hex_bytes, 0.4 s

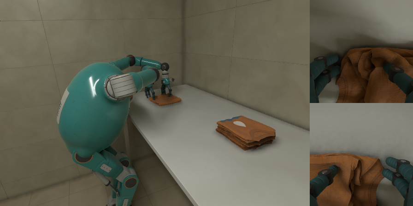R -55 469 1423, 14 99 0, -46 7 89, 80, tips 0 -49 145, 12 50 146, -12 45 147. L 79 470 1477, 4 100 -7, 46 -8 -88, 77, tips 0 47 145, 12 -48 146, -12 -44 146. Base. Camera 490, -2 34 94, 100 5 0

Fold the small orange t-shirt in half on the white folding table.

7FD7CA7FD83580181663F8007E37FF8008008008007B77FF7FE8277FB7DD7FA7F76C08008178068008107F88008357FF800800800
